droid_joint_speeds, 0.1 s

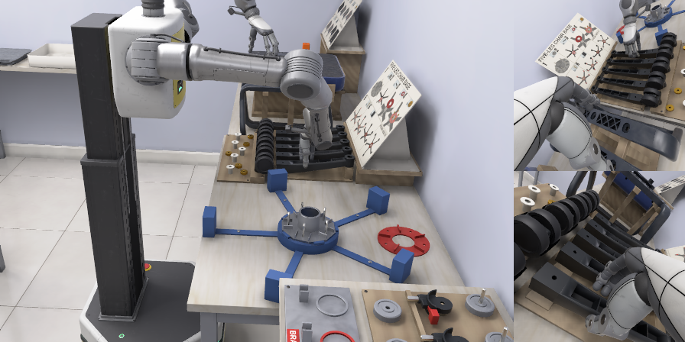R joints 89 25 -123 85 -18 10 104, 540 99 839, 0 0 -100, 1 100 0, 39, tips 14 23 134, 25 78 135, 7 78 135, -11 79 131. L joints 49 131 -70 115 151 -45 -65, 365 580 1093, 0 0 -100, -77 64 0, 104, tips 9 10 133, 25 -112 135, 6 -113 135, -11 -113 131. Torso joints 758. Base. Camera 380 -1512 1620, 0 89 -46, 100 2 4

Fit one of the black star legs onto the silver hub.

[-0.07, -0.03, 0.00, -0.05, 0.00, -0.01, -0.04, 0.62, 0.000, 0.000, 0.000, 0.000, 0.000, 0.000, 0.000, 0.000, 0.000, 0.000, 0.000, 0.000, 0.00, 0.00, 0.00, 0.00, 0.00, 0.00, 0.00, 0.00, 0.000, 0.000, 0.000, 0.000, 0.000, 0.000, 0.000, 0.000, 0.000, 0.000, 0.000, 0.000, 0.000, 0.000, 0.000, 0.00]
